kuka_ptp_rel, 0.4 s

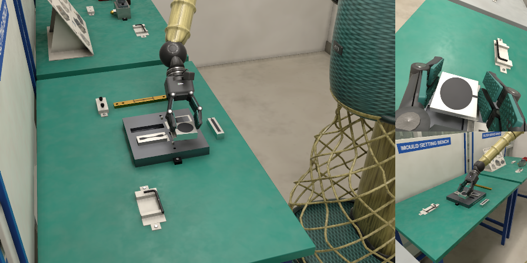R joints 113 24 44 104 5 -21 80, 704 103 108, -4 77 -63, 100 9 4, 65. Torso joints 686. Camera 873 1239 852, -15 -82 -56, -98 18 0

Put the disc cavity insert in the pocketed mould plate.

PTP_REL {A1 0.21, A2 3.36, A3 -2.08, A4 1.00, A5 -1.28, A6 -1.84, A7 -2.68}
GRIP(55.3)
